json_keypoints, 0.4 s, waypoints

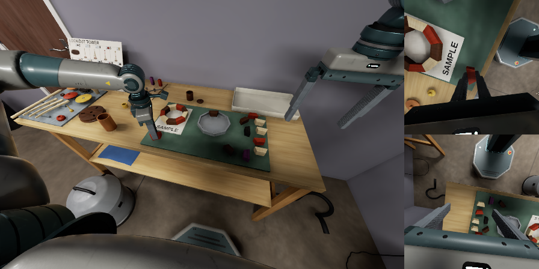R 467 -233 266, 0 0 -100, 0 100 0, 128. L 481 309 61, 0 0 -100, -88 -47 0, 23. Camera 131 17 519, 64 14 -75, 21 -98 0
{"right": {"points": [467.3, -233.5, 386.2, 467.0, -307.2, 266.0, 467.2, -159.2, 266.3]}, "left": {"points": [480.8, 309.3, 181.0, 461.7, 298.7, 61.1, 499.5, 318.8, 61.0]}}

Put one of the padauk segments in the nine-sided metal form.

{"right": {"points": [467.6, -234.2, 385.9, 467.4, -307.9, 265.7, 467.6, -159.9, 266.1]}, "left": {"points": [589.0, 204.1, 209.5, 580.7, 198.7, 89.5, 596.2, 211.2, 89.5]}}
